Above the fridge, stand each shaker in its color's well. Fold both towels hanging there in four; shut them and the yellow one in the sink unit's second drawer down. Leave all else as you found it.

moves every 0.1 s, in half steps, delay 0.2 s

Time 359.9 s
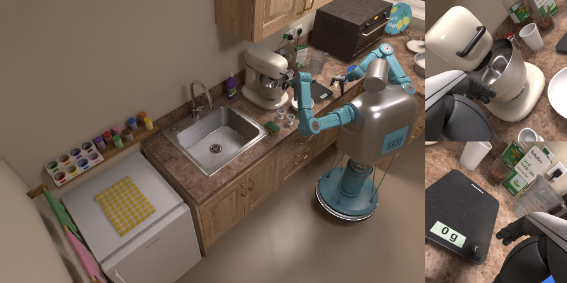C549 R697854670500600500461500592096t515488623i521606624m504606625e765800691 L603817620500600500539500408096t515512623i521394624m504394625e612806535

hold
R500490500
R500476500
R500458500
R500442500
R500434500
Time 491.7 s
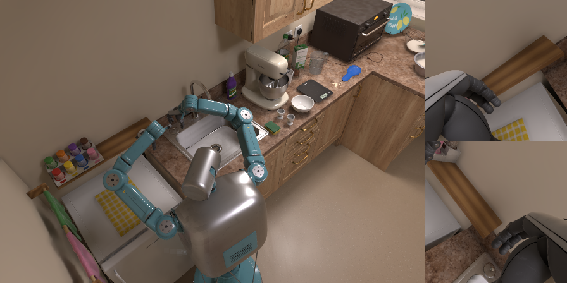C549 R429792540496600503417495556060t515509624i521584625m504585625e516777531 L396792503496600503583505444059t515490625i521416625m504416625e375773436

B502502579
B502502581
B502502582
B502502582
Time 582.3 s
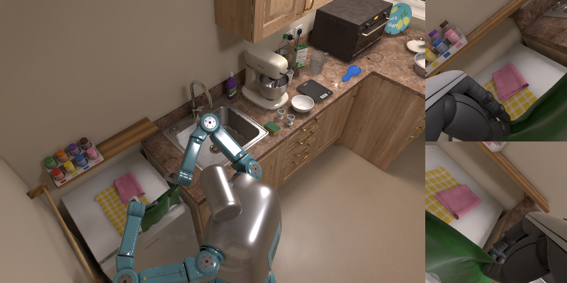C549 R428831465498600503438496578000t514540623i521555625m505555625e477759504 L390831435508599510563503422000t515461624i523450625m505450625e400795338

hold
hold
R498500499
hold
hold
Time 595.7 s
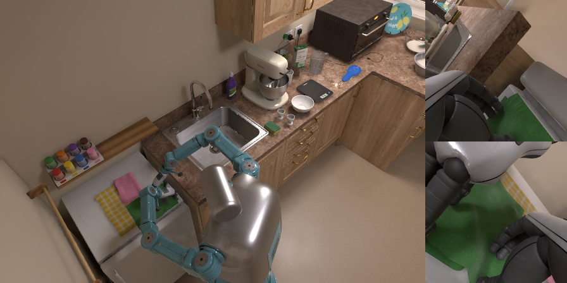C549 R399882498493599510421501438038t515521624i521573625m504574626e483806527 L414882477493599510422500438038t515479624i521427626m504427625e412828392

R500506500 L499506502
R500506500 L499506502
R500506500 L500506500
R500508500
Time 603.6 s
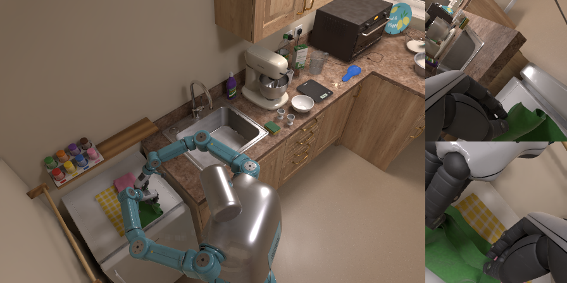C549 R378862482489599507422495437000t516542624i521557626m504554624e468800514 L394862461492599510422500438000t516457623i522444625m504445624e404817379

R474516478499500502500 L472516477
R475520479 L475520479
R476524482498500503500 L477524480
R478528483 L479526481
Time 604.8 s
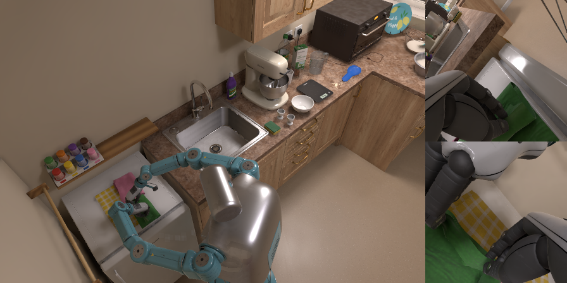C549 R365876471486599504422492437000t516542623i521557626m504554625e457815497 L381876451492599509422500438000t516457623i522444625m504445624e404823377

R500502500 L500502500
hold
hold
hold
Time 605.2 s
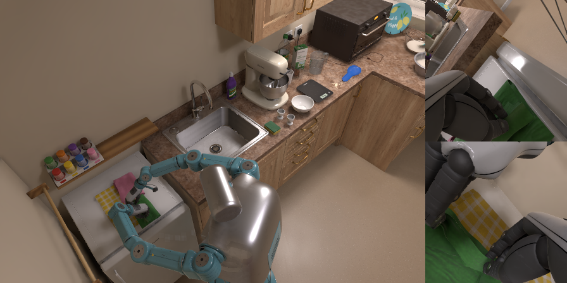C549 R364878471486599504422492437000t516542623i521557626m504554625e457816495 L380878450492599510422500438000t516457623i522444625m504444624e404823377

R502494504e500488507 L503494502
R507488507 L508486505
R514480511 L512478510
R518474516501498498500 L517472514
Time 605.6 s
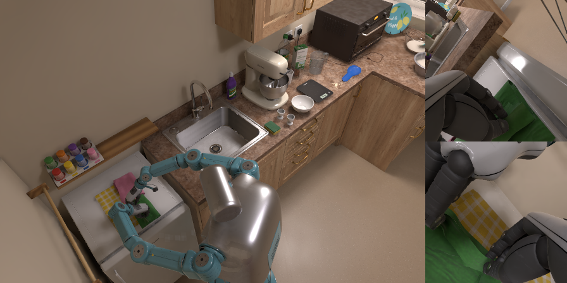C549 R365877471486599504422492437000t516542623i521557626m504554625e457815496 L381877451492599509422500437000t516457623i522444625m504444624e404824377

R521470519 L521472516
R521472519 L521476516
R524478522 L525482521e498488506
R528486523 L528486523
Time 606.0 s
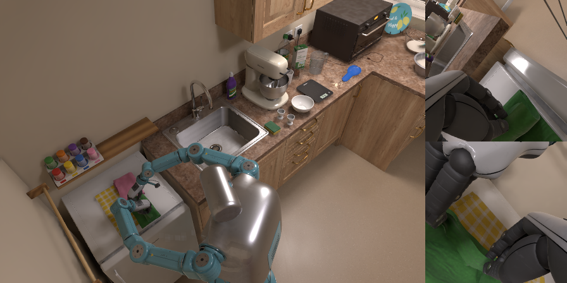C549 R369872474486599505423492437000t516542623i521557626m504554625e460810502 L385872454492599509422500437000t516457623i522444625m504444624e404822377

R531490525 L530488524
R529492526 L529492521
R520494517 L519496515
R509498508 L507502504
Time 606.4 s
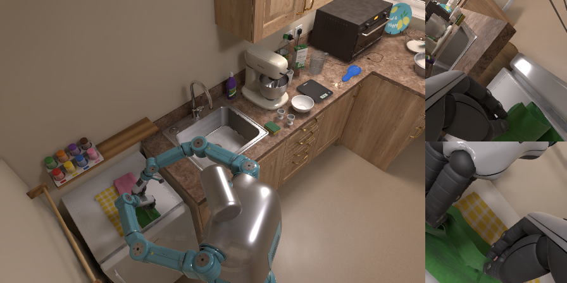C549 R375869479486599505423492437000t516542624i521557626m504554625e465807510 L391869459492599509422500437000t516457623i522444625m504444624e404820378

R493506496 L491508492
R479514484 L479512481
R472516477 L472516477
R472518477 L472518477
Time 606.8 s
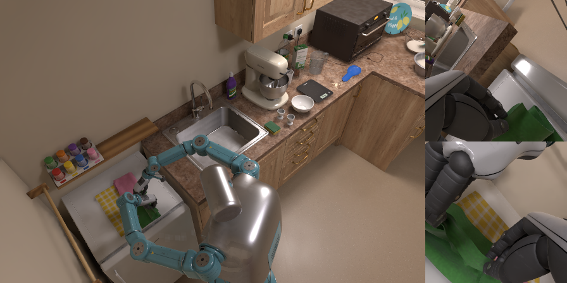C549 R375869480486599505423492437000t516542624i521557626m504554624e467806512 L391869459492599509422500437000t516457623i522444625m504444624e404821379

R473520480 L475520479
R476524482 L477522480
R481524485 L480524483
R486524489 L485524486
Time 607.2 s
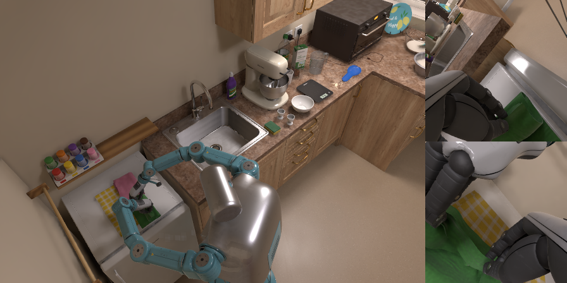C549 R369874475487599504423493437000t516542624i521557626m504554624e461811505 L385874454492599510422500438000t516457623i522444625m504444624e404822378

R489518491 L491518492
R493512496 L495512497
R497506498 L498506499
hold
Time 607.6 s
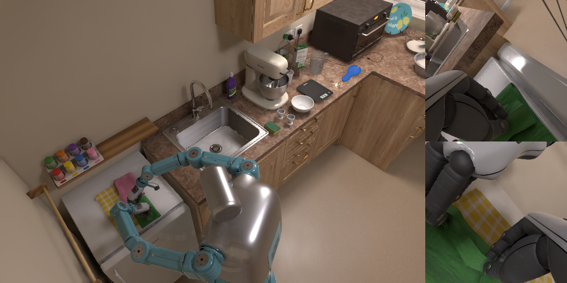C549 R367878472487599504423493437000t516542624i521557626m504554624e458815499 L382878452492599510422500438000t516457623i522444625m504444624e404824377

hold
R498502499 L498500496
R494502498499500502500 L494502494
R490504493498500503500 L489504491
R487506491497500505500 L486504489
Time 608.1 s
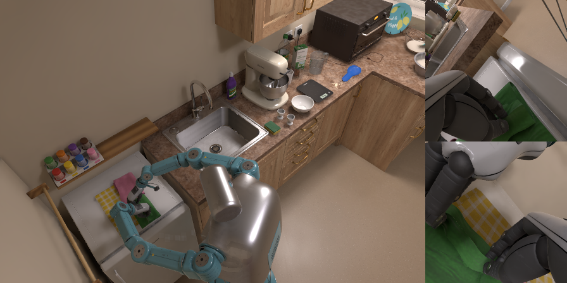C549 R366878472487599505423492437000t516542624i521557626m504554624e458815498 L382878452492599509422500438000t516457623i522444625m504444624e405824378

R487506491497500505500 L486504489
R490504493497500505500 L488502490500502500500
R492502495 L493502493
R495502497498500503500 L495502497
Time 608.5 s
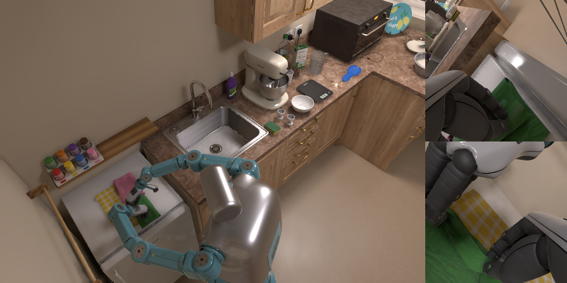C549 R364879470484599502423489437000t516542623i521557626m504554625e457818495 L379879449492599510422500438000t516457623i522444625m504444624e405824378

R497502498
hold
hold
hold
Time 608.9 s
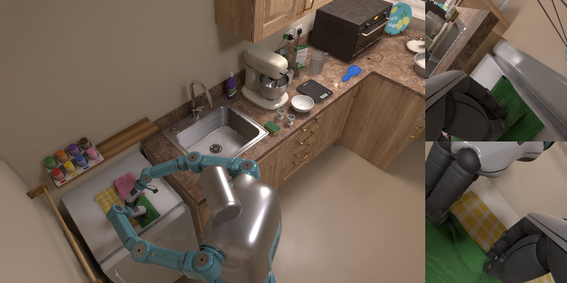C549 R362880469481598501424486437000t516542623i521557626m504554625e457819494 L378880448492599510421500438000t516457623i522444625m504444624e405824378

Rt501513494i500489495m500498498 Lt501489496i499509497m500502499
Rt500498499i500501499m500508500 Lt500504499i499498499m500493500
Rt499481501i500515500m500518501 Lt500520502i500484501m500485501
Rt499475501i500519500m500516501 Lt500526502i500479501m500485501
Rt500478501i500517500m500515500 Lm500486501
Rt500489500i500508500m500508500
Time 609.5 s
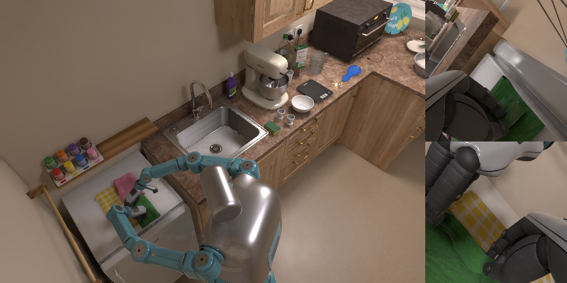C549 R362880470481598501424486437008t516538623i521561625m504562625e457819494 L378880448492599509421500438009t515462623i521440625m504437625e405824378

hold
hold
hold
hold
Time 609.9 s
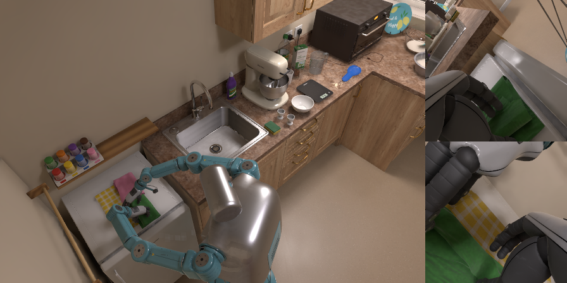C549 R362880470481598501424486437044t515517624i521577625m504576625e457819494 L378880448492599510421500438044t515483625i521423626m504424626e405824378

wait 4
R497498498500500504500 L498502496499498502500
R493496496498498511500 L494504491498498503500
R491498492496498514500 L487504487497498505500
R486498489496498517500e503508502 L484502485496498507500
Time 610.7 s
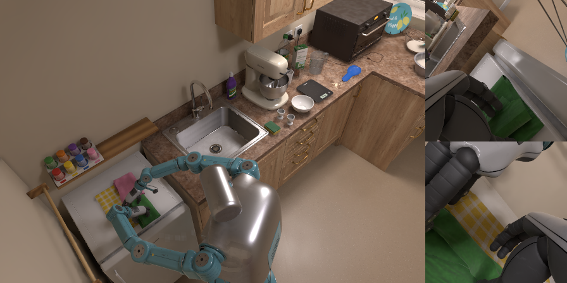C549 R362879469479598501424484437045t515517624i521577625m504577625e457819494 L378880448491599509422499438045t515483625i521423626m504424626e405824378

R483498486496496517500e500510496 L482500484496498507500
R483496486496496517500 L480498483497500505500
R483498486497496515500 L479500484497500505500
R482498488497498515500 L479498484497498505500
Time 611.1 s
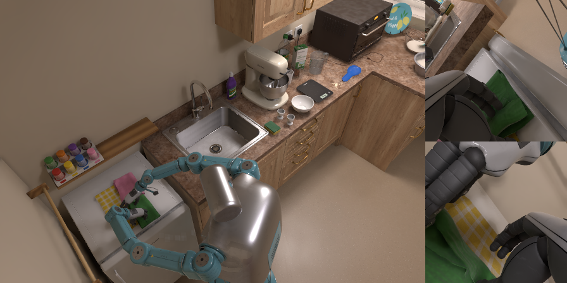C549 R358879467468595498428474436045t515517624i521577625m504577625e458821495 L374880445487599506423494437045t515483625i521423626m504423626e404823376

R483498486496498514500 L480500483497498505500i500501500
R483498486496496514500 L480500483498500506500
R484498485496496514500 L479500484
R484498485497496515500 L479498484498500503500
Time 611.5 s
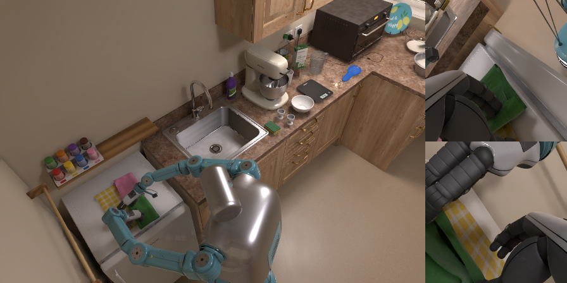C549 R354878464458591494433465435045t515517624i521577625m504577625e458825492 L370880441483599504423490436045t515483625i521423626m504423626e403822375

R484498485497496515500 L481498485498500503500
R485500486496498514500 L482500484500500504500
R485498486497498512500 L482500484500498504500
R487496487498498511500 L483496486498498503500e498486496
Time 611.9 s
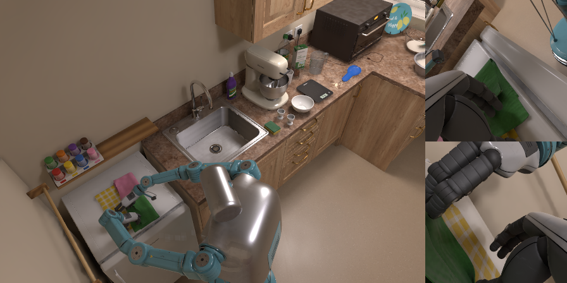C549 R350877461449585491439456434045t515517624i521577625m504577625e457829486 L365880438481598503424487437045t515484625i521423626m504423626e403821375

R492488490498498506500 L486488489498500503500
R497482493 L492480490501500503500
R499476494 L497476493
R499476494 L497474493502500501500
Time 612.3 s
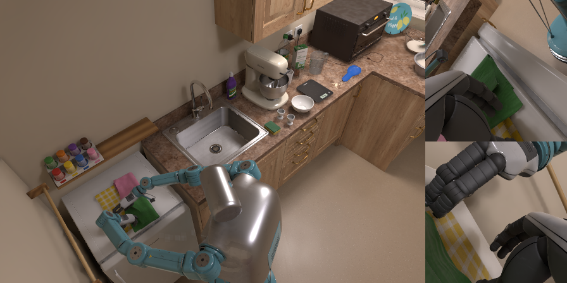C549 R348875458444582489443452434045t515517624i521577625m504577625e456829481 L362878435478598502424485436045t515484625i521423626m504423626e402819373

R500478496 L498476496
R500482496 L498482496
R502488497 L499486497
R499492497499500502500 L499490497
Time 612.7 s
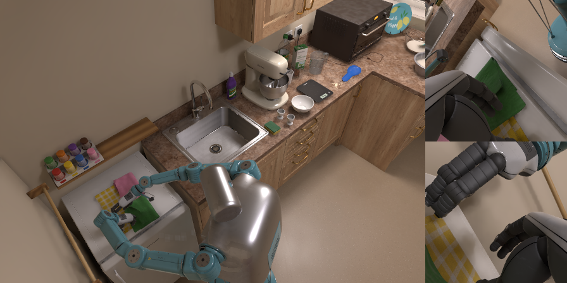C549 R348870457444582489442452434045t515517624i521577625m504577625e456828485 L361873434477597503425485436045t515484625i521423626m504423626e401817370

R500496500
hold
R500500500
hold
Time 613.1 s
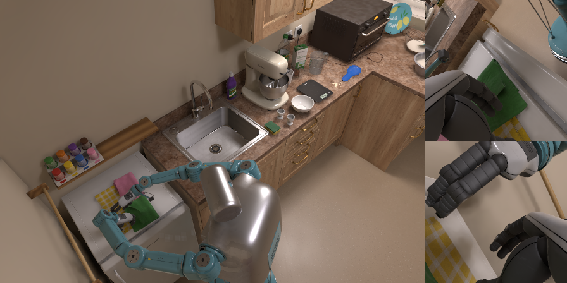C549 R348869456443582489443451434045t515517624i521577625m504577625e457828486 L361871433477597503425485436045t515484625i521423626m504423626e401816369

R502498501
R511492509500500496500e507484530
R525484521501502491500
R543476533501504487500
R558470542501504484500
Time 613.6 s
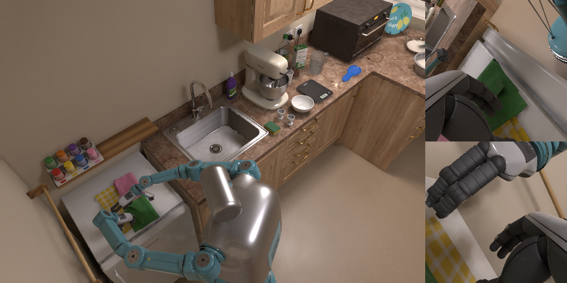C549 R349868457444582489442452434045t515517624i521577625m504577625e457827489 L361871433478597503425485436045t515484625i521423626m504423626e401816369

R566466550500504481500
R567468548501504479500
R567474548501504479500e537426557
R568482549501504479500e540432549
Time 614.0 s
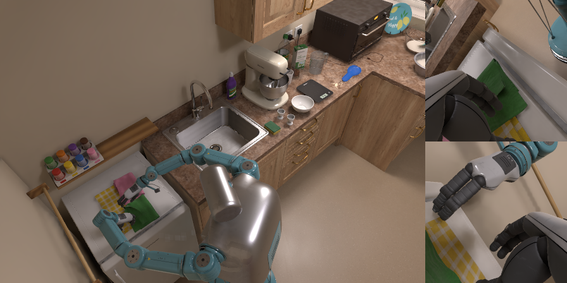C549 R360862466453588491435459435045t515517624i521577625m504577625e464814507 L361871433477597503425485436045t515484625i521423626m504423626e401816369

R569486552501506479500e543442544
R569488552503506481500e543452540
R569488552503506481500e545458537
R569490552503506481500e549462534
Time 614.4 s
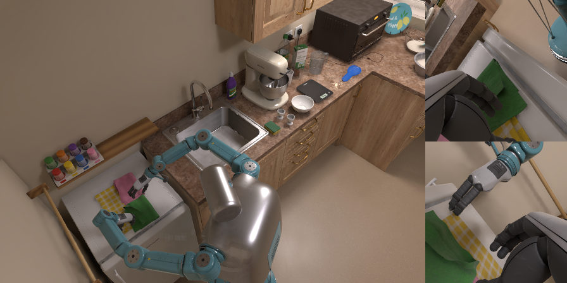C549 R375859476466594494428470438045t515517624i521577625m504577625e472799519 L361871433478597503425485436045t515484625i521423626m504423626e401816370

R569490552502506482500e551462531
R567490551502506482500e553470529
R562490545504506483500
R553494539503506485500
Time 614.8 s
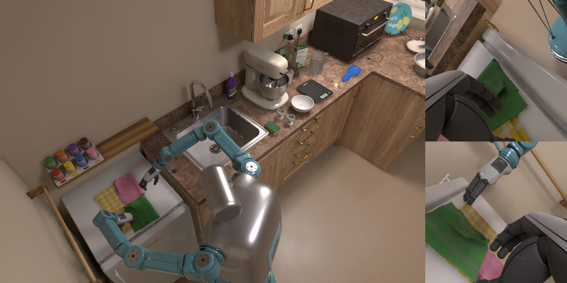C549 R391856487478598497422481441045t515517624i521577625m504577625e483791526 L361871433478597503425485436045t515484625i521423626m504423626e401816370

R536494528500504488500
R526496519501502491500
hold
R503500502
